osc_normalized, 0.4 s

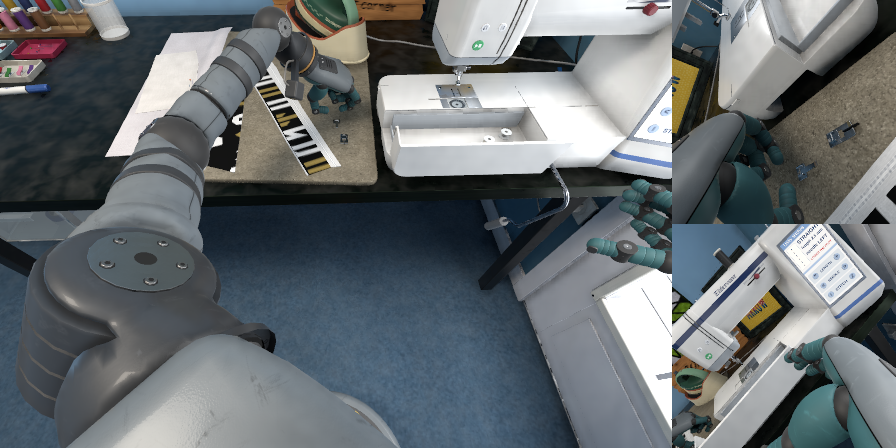R 469 -43 183, 8 98 -19, 100 -9 -3, 96, tips 15 -12 123, 21 106 124, 4 106 125, -13 107 122, -28 104 102. L 533 459 36, 15 21 -97, -81 58 0, 11, tips 17 -29 106, 18 -65 107, 6 -44 74, -10 -41 64, -22 -40 58. Camera 107 51 462, 41 39 -82, 68 -73 0

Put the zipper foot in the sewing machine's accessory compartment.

[0.000, 0.000, 0.000, 0.000, 0.000, 0.000, -1.00, 0.000, 0.000, 0.000, 0.000, 0.000, 0.000, 0.000, 0.000, 0.000, 0.000, 0.000, 0.000, 0.000, 0.000, 0.000, -0.001, -0.005, -0.026, -0.060, 0.035, 0.024, 0.67, -0.006, 0.028, 0.000, -0.006, -0.019, 0.000, 0.000, 0.000, 0.000, 0.000, 0.007, 0.006, 0.004, 0.005, 0.011]
